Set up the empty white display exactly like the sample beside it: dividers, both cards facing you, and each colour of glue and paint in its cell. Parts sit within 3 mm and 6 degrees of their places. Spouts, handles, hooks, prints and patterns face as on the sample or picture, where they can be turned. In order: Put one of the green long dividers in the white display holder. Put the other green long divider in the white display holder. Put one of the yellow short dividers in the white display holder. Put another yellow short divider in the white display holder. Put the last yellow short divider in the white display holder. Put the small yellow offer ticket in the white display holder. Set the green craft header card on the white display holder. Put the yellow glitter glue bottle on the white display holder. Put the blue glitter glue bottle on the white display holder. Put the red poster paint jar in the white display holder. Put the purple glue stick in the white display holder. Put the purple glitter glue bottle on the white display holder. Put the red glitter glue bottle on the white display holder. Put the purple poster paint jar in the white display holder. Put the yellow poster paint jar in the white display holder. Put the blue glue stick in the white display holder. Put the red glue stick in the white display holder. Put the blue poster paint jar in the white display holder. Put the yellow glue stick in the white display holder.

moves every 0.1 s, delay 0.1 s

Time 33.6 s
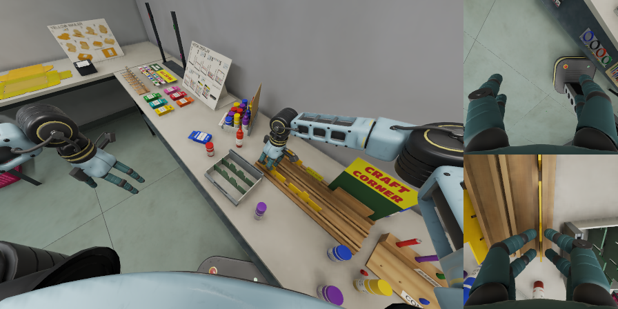C551 R540633343500600500424500435009t519487631i519512631m481514631r481486631e588552289 L414604305500600500599500486112t519566631i519434631m481434631r481566631e375551240

Rt500504500i500495500m500496500r500504500
Rt500504500i500495500m500496500r500504500
Rt500500501i500499500m500496501r500504501
Rt500499500m500496500r500504500
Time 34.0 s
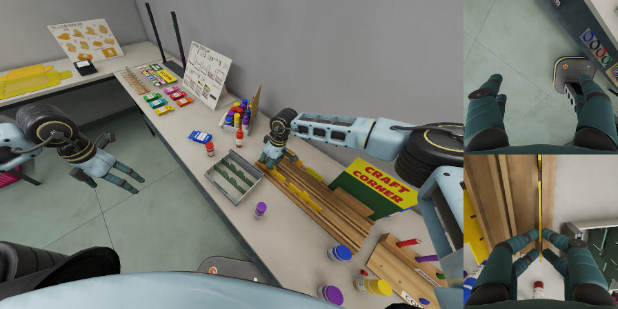C551 R540633343500600500424500435001t519491631i519508632m481509631r481490631e588552289 L414604305500600500599500486112t519566631i519434631m481434631r481566631e375551240

Ri500500499m500496500r500505500
R501498499t500506497i500491496m500494497r500506497
R501497499t500511496i500484493m500488494r500512494
R501493499t500514494i500479490m500482490r500517490
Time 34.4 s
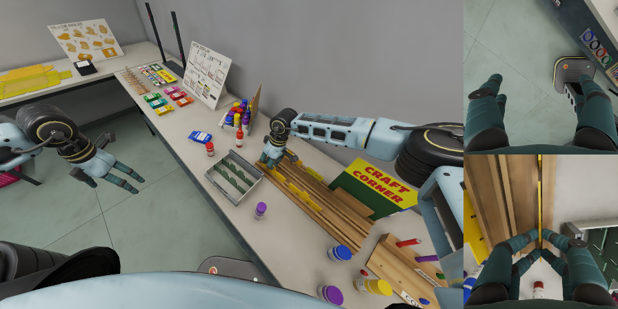C551 R540633343500600500424500435000t519491631i519507631m481506631r481494631e588552289 L414604305500600500599500486112t519566631i519434631m481434631r481566631e374551240

R501490499
R501486499i500480489
R500485499
R500488499
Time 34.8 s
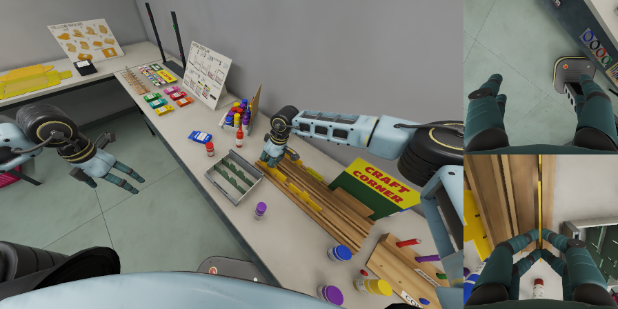C551 R540630343500600500424500435000t519492631i519506631m481505630r481495630e589551289 L414604305500600500599500486112t519566631i519434631m481434631r481566631e375551240

hold
R501496499
hold
hold
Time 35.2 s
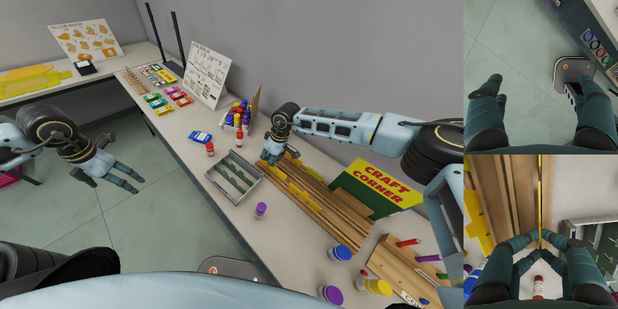C551 R540628343500600500424500435000t519492631i519506631m481505630r481495630e589550288 L414604305500600500599500486112t519566631i519434631m481434631r481566631e375551240

hold
R501493499500497500500
R500485499500494500500
R497477499500487500500
R492472498500481500500
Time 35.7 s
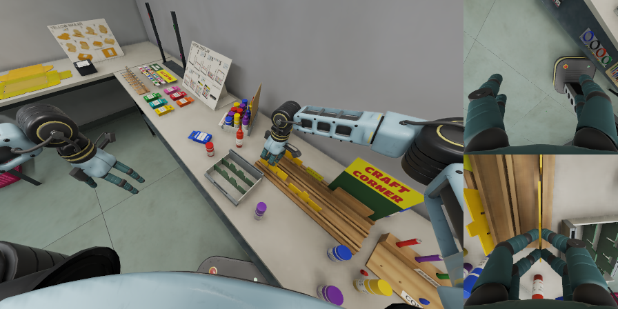C551 R540626343500600500425500434000t519492631i519506631m481505630r481495630e589549288 L414604305500600500599500486112t519566631i519434631m481434631r481566631e374551240

R487472497500476500500
R481473496500474500500
R476477496500473500500
R472481496500473500500
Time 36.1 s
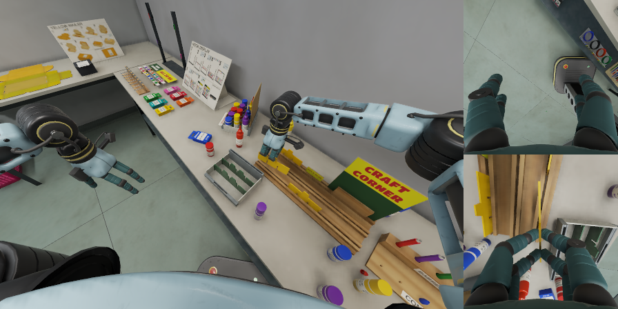C551 R537618343500600500441500419000t519492631i519506631m481505630r481495630e588546288 L414604305500600500599500486112t519566631i519434631m481434631r481566631e374551240

R470486496500473500500
R469489495500473500500
R468492495500473500500
R467494495500473500500e476497507
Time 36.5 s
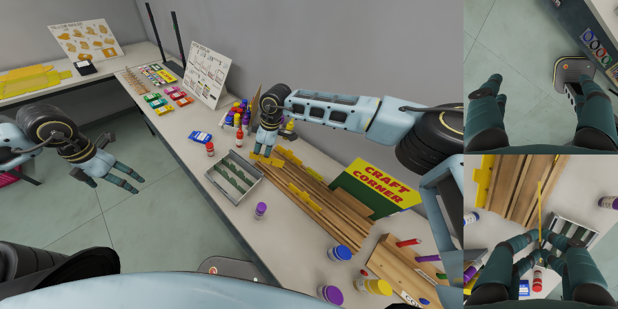C551 R528613342500600500466500406000t519492631i519506631m481505630r481495630e583544290 L414604305500600500599500486112t519566631i519434631m481434631r481566631e375551240

R466496495500473500500
R466498495500473501500
R466499495500473501500
R466500495500473501500
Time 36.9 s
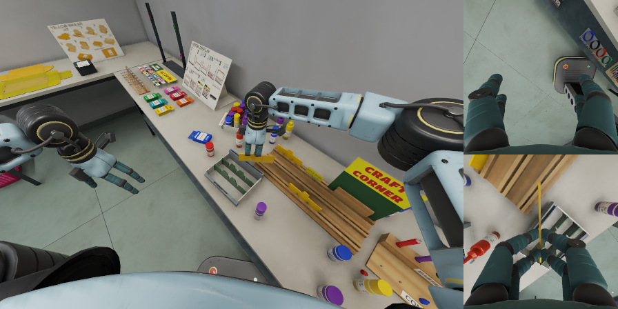C551 R518612341500600500494500400000t519492631i519506631m481505630r481495630e576544293 L414605305500600500599500486112t519566631i519434631m481434631r481566631e375551240

R467500495501473500500
R466501495501473500500
R467502494501473500500
R467503494500473500500
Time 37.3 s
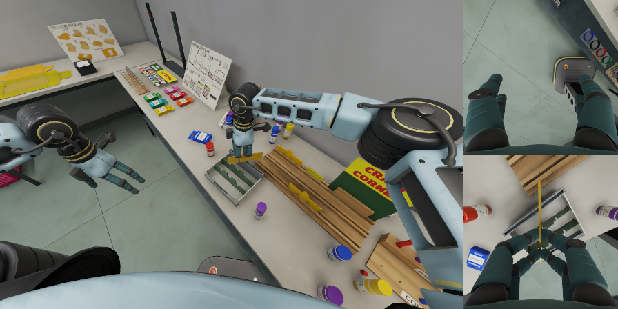C551 R508612340500600500522500402000t519492631i519506631m481505630r481495630e568545294 L414605305500600500599500486112t519566631i519434631m481434631r481566631e375551240

R467505495500473501500
R468507495500473501500
R469511495501473501500
R472515495501474500500
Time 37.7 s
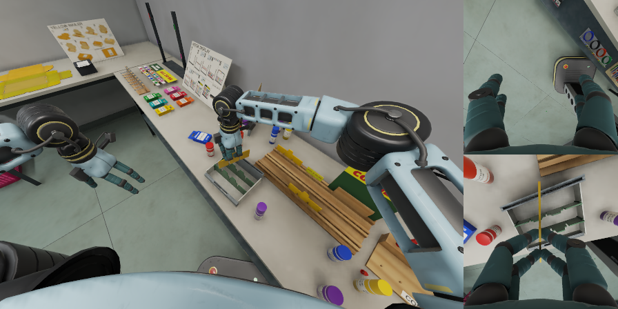C551 R497613338500600500548499413000t519492631i519506631m481505630r481495630e560547295 L414605305500600500599500486112t519566631i519434631m481434631r481566631e375551240

R479518496501478500500
R486519497500484500500
R493516498
R497511499
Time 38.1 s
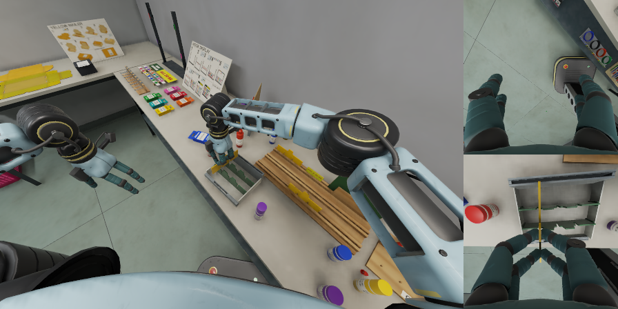C551 R490618337500600500568500427000t519492631i519506631m481505630r481495630e552551294 L414605305500600500599500486112t519566631i519434631m481434631r481566631e375551240

R500507499
R501503499501499500500
hold
hold
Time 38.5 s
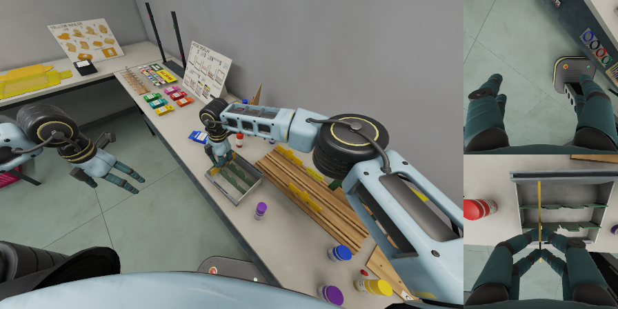C551 R489622337500600500571500430000t519492631i519506631m481505630r481495630e551552294 L414605305500600500599500486112t519566631i519434631m481434631r481566631e375551240

hold
hold
R503499500
R504499501
R505499502499500500500
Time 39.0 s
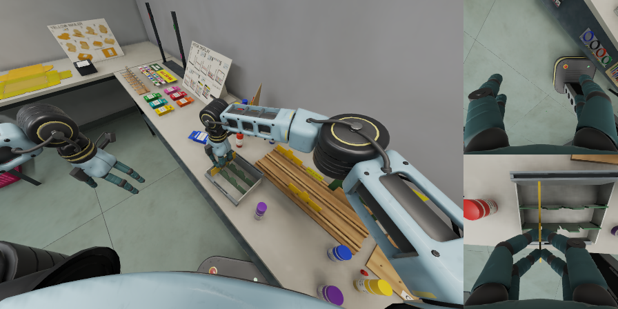C551 R489622338500600500571500430000t519492631i519506631m481505630r481495630e551552294 L414605305500600500599500486112t519566631i519434631m481434631r481566631e375551240

R505500502
R503501501
R502503499
R501505499
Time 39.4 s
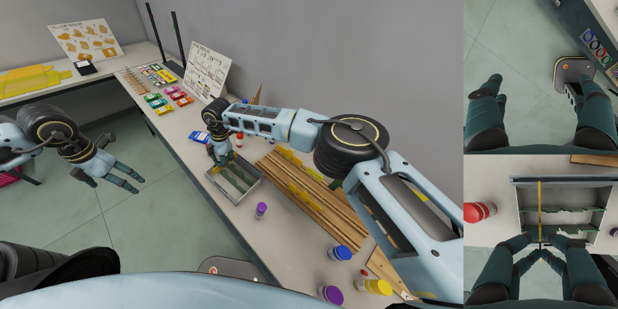C551 R490622338500600499571499430000t519492631i519506631m481505630r481495630e551553294 L414605305500600500599500486112t519566631i519434631m481434631r481566631e375551240

R501506499
R501507499
R501507499
R501508498
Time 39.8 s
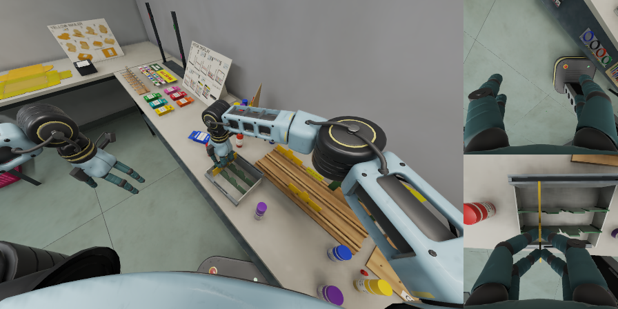C551 R490624338501600499571499430000t519492631i519506631m481505630r481495630e551554294 L414605305500600500599500486112t519566631i519434631m481434631r481566631e375551240

R501507498
R501507498
R501507499
R501508499
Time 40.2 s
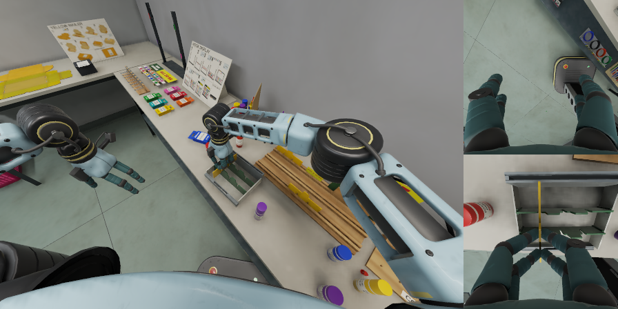C551 R490626338501600499571499430000t519492631i519506631m481505630r481495630e551555294 L414605305500600500599500486112t519566631i519434631m481434631r481566631e375551240

R501508499
R501508499
R501507499
R501507499
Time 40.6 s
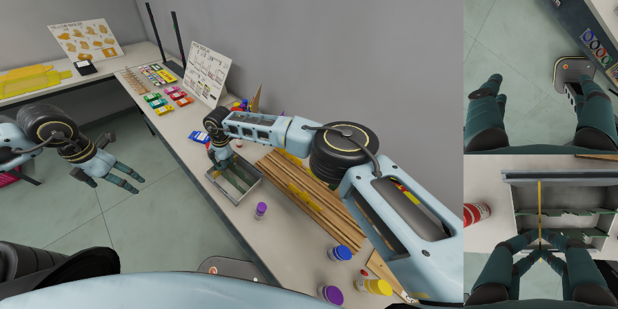C551 R490629338501600499571499430000t519492631i519506631m481505630r481495630e550556294 L414605305500600500599500486112t519566631i519434631m481434631r481566631e375551240

R500507499
R500507499
R500507498
R501507498
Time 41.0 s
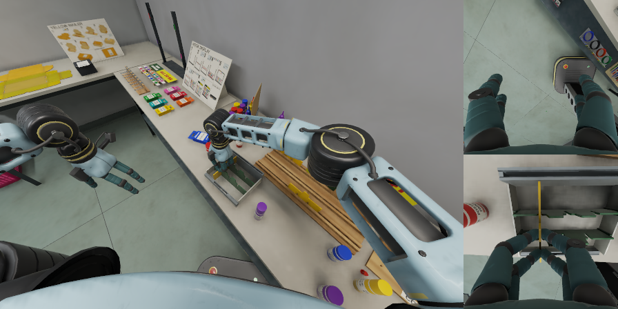C551 R490631338501600499571499430000t519492631i519506631m481505630r481495630e550558294 L414605305500600500599500486112t519566631i519434631m481434631r481566631e375551240

R501508498
R501508499
R501506499
hold
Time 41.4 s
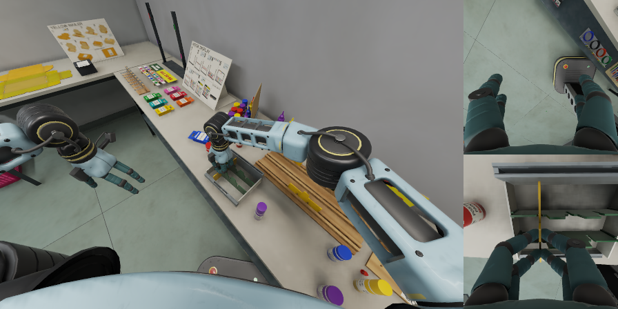C551 R490634338500600499571499430000t519492631i519506631m481505630r481495630e549559294 L414605305500600500599500486112t519566631i519434631m481434631r481566631e375551240

R501499499
hold
hold
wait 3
Rt500511495m500484491
